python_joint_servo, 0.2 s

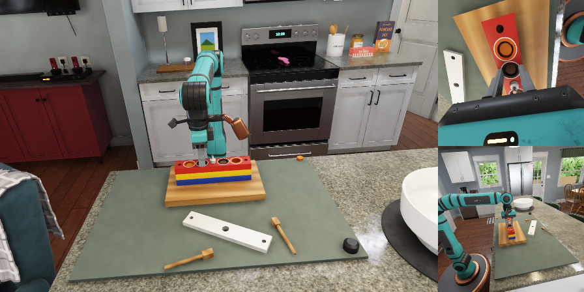R joints -11 -6 98 0 88 -97, 585 107 118, 0 0 -100, -95 -31 0, 32. Base. Camera 1345 391 610, -84 -25 -48, -25 97 -5
arm.servo_j([-0.199, -0.106, 1.708, 0.004, 1.533, -1.685])
arm.gripper.move(0.032)
base.move(0.000, 0.000, 0.000)

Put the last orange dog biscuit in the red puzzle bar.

arm.servo_j([-0.200, -0.106, 1.706, 0.004, 1.536, -1.687])
